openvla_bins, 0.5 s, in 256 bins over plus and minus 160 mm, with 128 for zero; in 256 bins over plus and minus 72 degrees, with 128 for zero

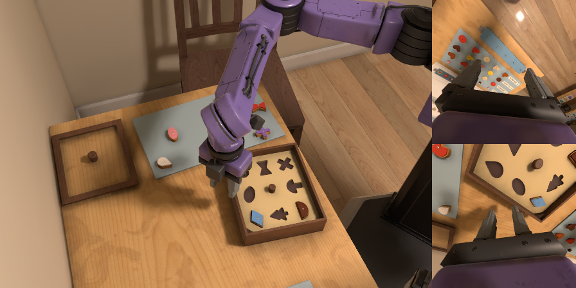R 18 86 948, 0 61 79, 83 44 -34, 36. L 318 254 643, 0 61 80, 80 47 -36, 94. Base. Camera 1694, 0 -61 -80

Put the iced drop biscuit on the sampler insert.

55 89 168 128 155 163 97 128 128 128 128 128 128 255 128 128 128
